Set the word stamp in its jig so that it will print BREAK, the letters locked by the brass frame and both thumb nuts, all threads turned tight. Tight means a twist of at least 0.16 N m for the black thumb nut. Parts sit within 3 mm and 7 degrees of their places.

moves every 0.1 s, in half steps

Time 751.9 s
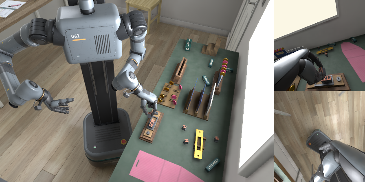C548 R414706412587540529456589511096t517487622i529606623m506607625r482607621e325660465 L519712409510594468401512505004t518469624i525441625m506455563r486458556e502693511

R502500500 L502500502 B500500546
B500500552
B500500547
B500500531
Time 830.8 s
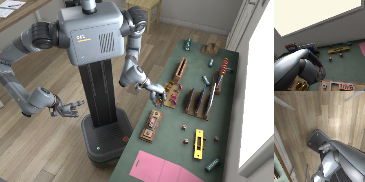C548 R426708409581540543455589503096t517487622i529606623m506607625r482607621e331661445 L531711424515594471401512488004t517468624i525441625m506455563r486458556e495693522

L516502523500492500500
L509502514
hold
L500500500500500498500
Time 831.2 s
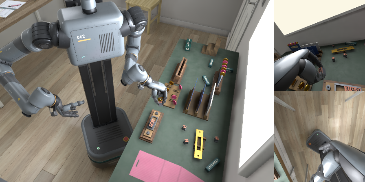C548 R426708409581540543455589503096t517487622i529606623m506607625r482607621e331661445 L534712427516594471402512485004t517468624i525441625m506455563r486458556e494691524

hold
hold
B500500498
B500500489
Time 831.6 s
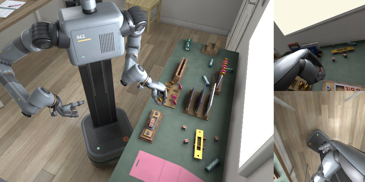C548 R426708409581540542455589504096t517487622i529606623m506607625r482607621e331661445 L533712427517594471402513485004t517468624i525441625m506455563r486458556e494691524

B500500471
R498500500 L500500498 B500500454
B500500447
B500500453
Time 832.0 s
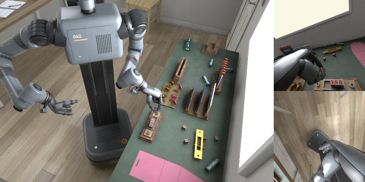C548 R416708412586540531456589510096t517487622i529606623m506607625r482607621e327661459 L525712415513594469401513499004t517468624i525441625m506455563r486458556e499691518

B500500468
Lt503484495
R504500499 L502500502
hold
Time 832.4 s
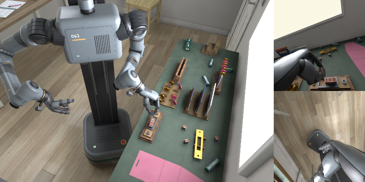C548 R413708413587540528456589511096t517487622i529606623m506607625r482607621e326661465 L522712412511594468401513502003t517468623i525441625m506455563r486458556e501691514

hold
hold
hold
hold
L500500498
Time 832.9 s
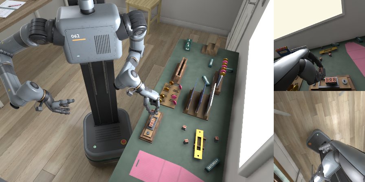C548 R413708413587540528456589511096t517487622i529606623m506607625r482607621e326661465 L522712412512594468401513502003t517468623i525441625m506455563r486458556e500691515

L492498492500504502500
L484496483502506502500
L481498478500508500500e515510478
L481504480500508500500e521506483
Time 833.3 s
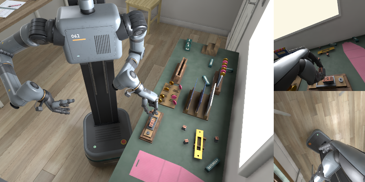C548 R413708413587540528456589511096t517487622i529606623m506607625r482607621e326661465 L519711409510594468401512506003t517468623i525441625m506455563r486458556e502693511

L489504488
hold
hold
hold
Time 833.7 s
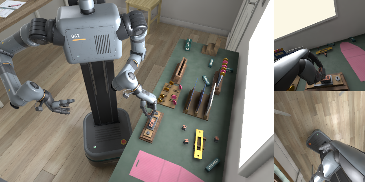C548 R413708413587540528456589511096t517487622i529606623m506607625r482607621e326661465 L518712408509594469401512508003t517468623i525441625m506455563r486458556e503693510

B500500506
B500500520
B500500538
L502500502 B500500551
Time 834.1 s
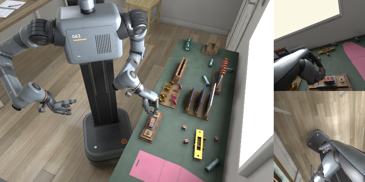C548 R417708412586540533455589509096t517487622i529606623m506607625r482607621e327661459 L522712412511594469401512503003t517468623i525441625m506455563r486458556e501693513

R504500499 B500500552
L502500502498500500500 B500500541
L500500500 B500500521
R496500501
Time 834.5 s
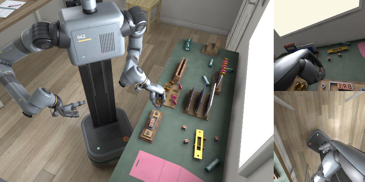C548 R427708409581540543454589503096t517487622i529606623m506607625r482607621e331661444 L531712423514594470401512490003t516468623i525441625m506455563r486458556e497693521

L498498498
hold
hold
hold
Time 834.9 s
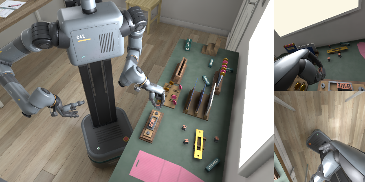C548 R426708409581540543455589503096t517487622i529606623m506607625r482607621e331661445 L530712422514594470401512491003t517468623i525441625m506455563r486458556e497693521

L500500500
hold
hold
hold
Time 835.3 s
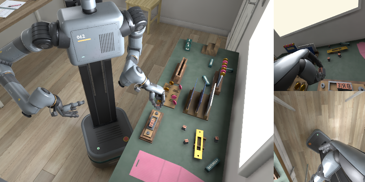C548 R426708409581540543455589503096t517487622i529606623m506607625r482607621e331661445 L530712422514594470401512491003t517468623i525441625m506455563r486458556e497693521

L502500502
L507498511500496500500
L513496520502494502500
L516500523502494500500
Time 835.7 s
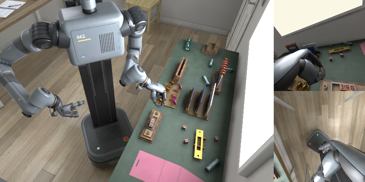C548 R426708409581540543455589503096t517487622i529606623m506607625r482607621e331661445 L532711425515595471401512488003t517468623i525441625m506455563r486458556e497693522

L514504524500492498500
L509502514
hold
hold
hold
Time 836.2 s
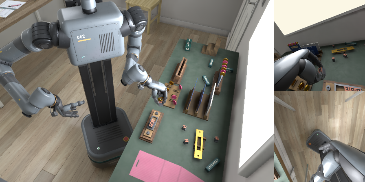C548 R426708409581540543455589503096t517487622i529606623m506607625r482607621e331661445 L534712427516594471402512485003t516468623i525441625m506455563r486458556e496691524

B500500494
B500500480
B500500462
R498500500 B500500449
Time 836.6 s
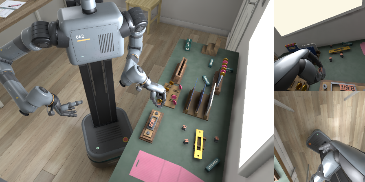C548 R422708410583540538455589506096t517487622i529606623m506607625r482607621e329661451 L531712422515594470401512490003t516468623i525441625m506455563r486458556e498691521

L498500498 B500500449
R498500500 B500500460
B500500479
L502500502
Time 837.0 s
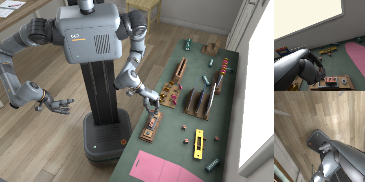C548 R413708413588540528456589511096t517487622i529606623m506607625r482607621e326661466 L522712411511594469401513503003t517468623i525441625m506455563r486458556e502692513

R504500499
hold
hold
hold
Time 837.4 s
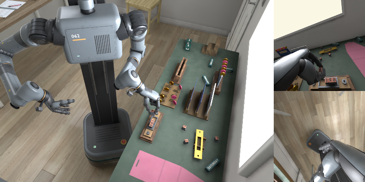C548 R414708413587540528456589511096t517487622i529606623m506607625r482607621e326661465 L522712412511594469401512502003t516468623i525441625m506455563r486458556e502691514

hold
L500500498
L492498492500504500500
L484496483502506502500
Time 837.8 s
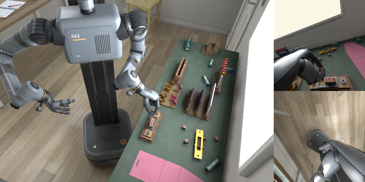C548 R414708413587540528456589511096t517487622i529606623m506607625r482607621e326661465 L521711411511594469401512504003t516468623i525441625m506455563r486458556e502692513

L481500480500508502500
L481502480498508500500
L489502488
hold
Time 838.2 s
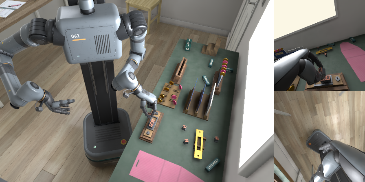C548 R413708413587540528456589511096t517487622i529606623m506607625r482607621e326661465 L518712407509594468401512508003t516468623i525441625m506455563r486458556e502693510

L500500500
hold
B500500501
B500500511
B500500529
R502500500 L502500502 B500500547
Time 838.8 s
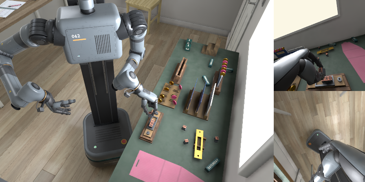C548 R416708412586540531456589510096t517487622i529606623m506607625r482607621e326661461 L520712410510594468401512504003t517468623i525441625m506455563r486458556e501693512

B500500553
B500500547
B500500531
B500500512
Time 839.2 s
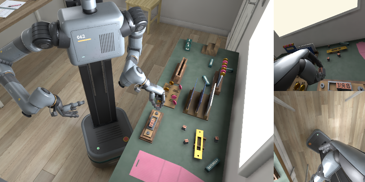C548 R427708409581540543454589503096t517487622i529606623m506607625r482607621e331661445 L531712422514594470401512490003t516468623i525441625m506455563r486458556e497693521

L496498499
L498500498
hold
hold
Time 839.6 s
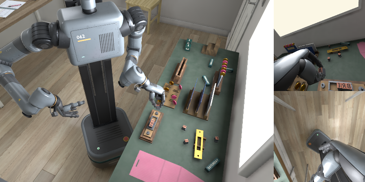C548 R426708409581540543455589503096t517487622i529606623m506607625r482607621e331661445 L530712422514594470401512490003t516468623i525441625m506455563r486458556e496693521

hold
hold
L507498511500496500500
L513496520502494500500
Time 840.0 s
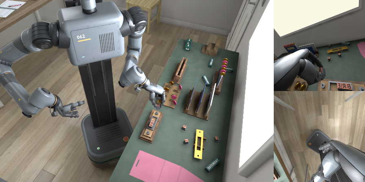C548 R426708409581540543455589503096t517487622i529606623m506607625r482607621e331661445 L531712423515594470401512489003t516468623i525441625m506455563r486458556e496693521

L516498523502494500500
L516502523500492500500
L509502514
L501502506500498498500
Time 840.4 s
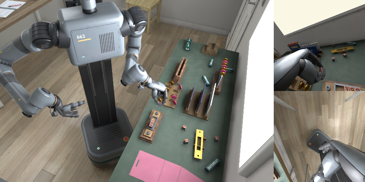C548 R427708409581540543455589503096t517487622i529606623m506607625r482607621e331661445 L534712427516594471402512485003t517468623i525441625m506455563r486458556e495692524

hold
L500500500
B500500499
B500500489
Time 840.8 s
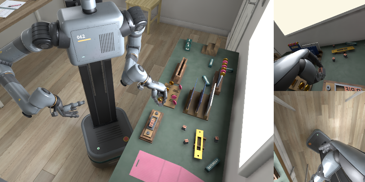C548 R427708409581540543455589503096t517487622i529606623m506607625r482607621e331661445 L534712427517594471402513485003t517468623i525441625m506455563r486458556e495691524

B500500471
R498500500 L500500498 B500500454
L498498498 B500500447
B500500453
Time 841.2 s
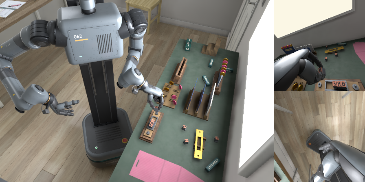C548 R418708411586540533455589509096t517487622i529606623m506607625r482607621e327661458 L526712417513594469401513496003t516468623i525441625m506455563r486458556e500692517

B500500469
B500500489
R504500499
hold
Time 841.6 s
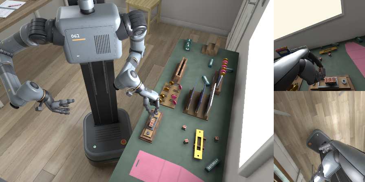C548 R413708413587540528456589511096t517487622i529606623m506607625r482607621e326661465 L522712412512594469401513502003t516468623i525441625m506455563r486458556e501692514

hold
L500500502
hold
hold
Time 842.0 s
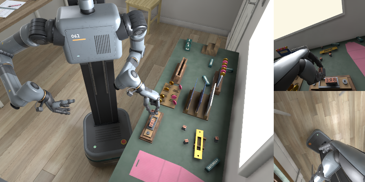C548 R414708413587540528456589511096t517487622i529606623m506607625r482607621e326661464 L522712412512594469401513502003t516468623i525441625m506455563r486458556e501691514

hold
L492498492500504502500
L483496481500506502500
L481500478500508500500
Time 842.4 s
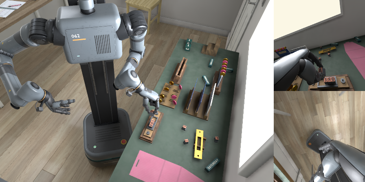C548 R414708413587540528456589511096t517487622i529606623m506607625r482607621e326661464 L521711411510594469401512504003t516468623i525441625m506455563r486458556e501692512

L481502478500508500500
L487502489
L495500497498502500500
L500500500
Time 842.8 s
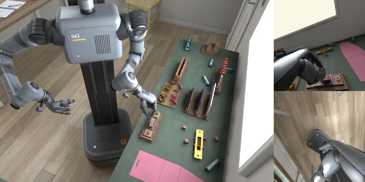C548 R414708413587540528456589511096t517487622i529606623m506607625r482607621e326661464 L518712407509594468401512508003t516468623i525441625m506455563r486458556e501693510

hold
hold
hold
B500500506
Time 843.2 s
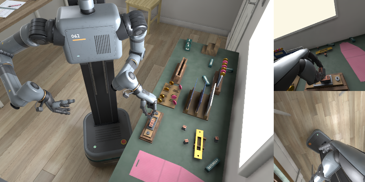C548 R414708413587540528456589511096t517487622i529606623m506607625r482607621e326661464 L518712408509594468401512508003t516468623i525441625m506455563r486458556e501693511

B500500520
B500500538
L502500502 B500500551
R504500499 B500500551
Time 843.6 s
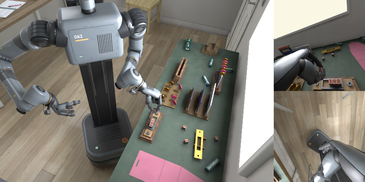C548 R423708410583540538455589506096t517487622i529606623m506607625r482607621e328661453 L527712417513594469401512496003t516468623i525441625m506455563r486458556e498693516

B500500540
B500500521
hold
R496500501 L498500498
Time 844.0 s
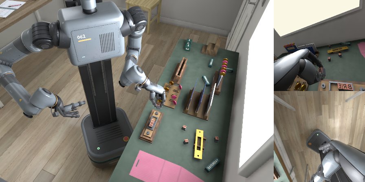C548 R427709409581540543455589503096t517487622i529606623m506607625r482607621e331661444 L531712423515594470401512490003t516468623i525441625m506455563r486458556e496693521

hold
hold
hold
hold
hold
